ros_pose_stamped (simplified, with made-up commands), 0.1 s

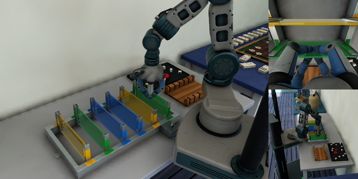R 373 -92 90, 0 -6 -100, 40 -91 6, 5, tips 0 -13 155, 12 0 156, 0 12 156, -12 0 156. Base. Camera 1 741 692, 40 -74 -54, -87 -49 2
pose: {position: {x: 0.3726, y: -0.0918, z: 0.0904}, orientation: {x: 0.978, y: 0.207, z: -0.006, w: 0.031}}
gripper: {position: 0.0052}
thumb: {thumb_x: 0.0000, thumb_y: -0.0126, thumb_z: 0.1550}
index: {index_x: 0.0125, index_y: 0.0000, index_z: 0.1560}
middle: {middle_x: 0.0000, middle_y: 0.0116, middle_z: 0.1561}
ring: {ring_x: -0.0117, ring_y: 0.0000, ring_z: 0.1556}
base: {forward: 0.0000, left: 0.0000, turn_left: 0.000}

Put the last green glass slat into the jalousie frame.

pose: {position: {x: 0.3735, y: -0.0911, z: 0.0879}, orientation: {x: 0.978, y: 0.207, z: -0.005, w: 0.030}}
gripper: {position: 0.0000}
thumb: {thumb_x: 0.0000, thumb_y: 0.0115, thumb_z: 0.1389}
index: {index_x: -0.0285, index_y: 0.0010, index_z: 0.1210}
middle: {middle_x: 0.0000, middle_y: -0.0290, middle_z: 0.1216}
ring: {ring_x: 0.0272, ring_y: 0.0010, ring_z: 0.1226}
base: {forward: 0.0003, left: 0.0000, turn_left: 0.000}
